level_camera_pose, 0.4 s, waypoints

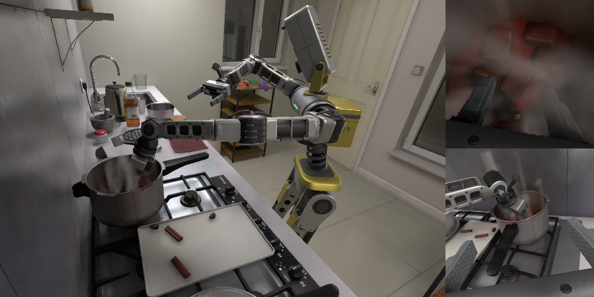R -71 251 920, -59 27 -76, -79 0 62, 110. L -281 465 627, -43 89 -17, -11 14 98, 56. Base. Camera 582, 2 45 89, 100 -6 0
R482563480441527424421500562110 L430616407457589483489514598056 B500500500

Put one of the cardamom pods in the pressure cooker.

L436594406457589483489514598056
